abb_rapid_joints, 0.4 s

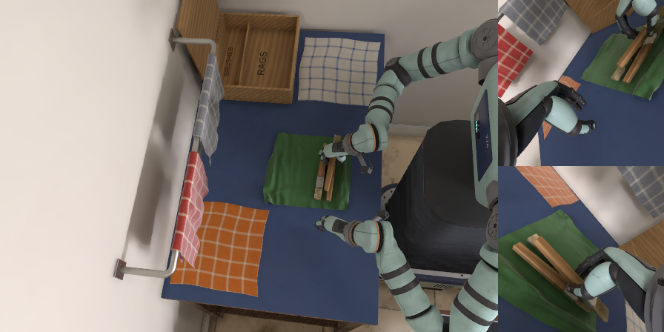R joints 44 20 -53 112 51 -126 115, 441 -25 47, -1 0 -100, 100 -8 -1, 16, tips 13 23 104, 17 51 105, 3 51 105. L joints 22 54 -28 131 56 -83 61, 432 197 82, 8 -4 -100, -94 34 -9, 30, tips 13 -18 104, 18 -61 105, 3 -61 105. Torso joints 235. Base. Camera 506 538 1364, 13 -37 -92, -99 -12 -9
T_ROB_R: MoveAbsJ [43.9,20.3,-53.0,111.8,51.2,-126.0,115.1], vmax, fine, tool0;
T_ROB_R: g_MoveTo 16.0;
T_ROB_R: Set_thumb [13.3,22.8,104.4];
T_ROB_R: Set_index [17.3,51.4,104.9];
T_ROB_R: Set_middle [3.4,51.5,105.4];
T_ROB_L: MoveAbsJ [22.1,53.8,-27.5,130.9,55.9,-83.2,61.3], vmax, fine, tool0;
T_ROB_L: g_MoveTo 30.0;
T_ROB_L: Set_thumb [12.8,-18.2,104.1];
T_ROB_L: Set_index [17.8,-60.8,105.1];
T_ROB_L: Set_middle [3.2,-60.9,105.0];
Set_torso [235.2];
Set_base [0.0,0.0,0.0];

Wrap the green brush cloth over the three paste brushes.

T_ROB_R: MoveAbsJ [48.5,20.5,-53.0,104.8,49.9,-116.7,108.3], vmax, fine, tool0;
T_ROB_R: g_MoveTo 1.0;
T_ROB_R: Set_thumb [14.0,34.2,101.3];
T_ROB_R: Set_index [17.0,43.7,102.5];
T_ROB_R: Set_middle [3.4,47.5,103.4];
T_ROB_L: g_MoveTo 30.2;
T_ROB_L: Set_thumb [12.9,-18.0,104.1];
T_ROB_L: Set_index [17.7,-60.9,105.0];
T_ROB_L: Set_middle [3.3,-60.9,104.9];
